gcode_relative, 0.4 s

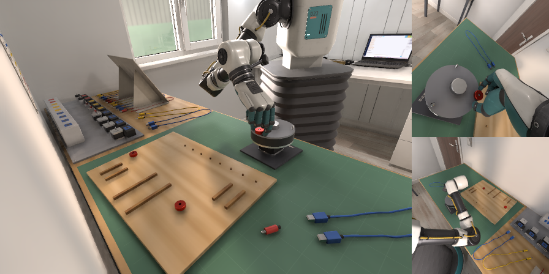R 436 -300 104, 0 -2 -100, 87 49 -1, 18, tips 15 24 125, 15 70 126, 6 43 74, -10 40 65, -22 40 59. Base. Camera 975 -434 387, -88 -3 -48, 1 100 -9

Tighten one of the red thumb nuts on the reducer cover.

G91 G1 X0.5 Y0.6 Z0.0 A-0.1 B0.0 C41.9 S17.8
M100 (little) 1.0 0.0 -0.3
